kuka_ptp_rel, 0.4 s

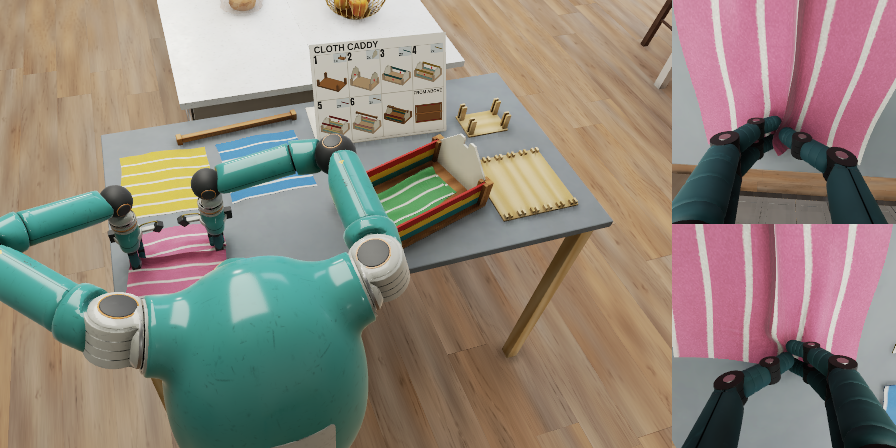R joints 93 26 -86 93 86 -76 85, 405 33 885, 4 0 -100, 100 2 4, 0, tips 0 2 139, 12 10 147, -12 10 147. L joints 79 68 -83 114 83 -72 63, 407 235 878, 3 0 -100, -100 0 -3, 0, tips 0 3 142, 12 -11 147, -12 -12 148. Torso joints 489. Base. Camera -545 67 2090, 60 -22 -77, -29 -95 5

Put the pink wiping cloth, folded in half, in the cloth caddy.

R: PTP_REL {A1 0.32, A2 0.21, A3 0.18, A4 0.53, A5 -0.14, A6 -0.15, A7 0.41}
R: SET_thumb({thumb_x 0.0, thumb_y -7.1, thumb_z 3.7})
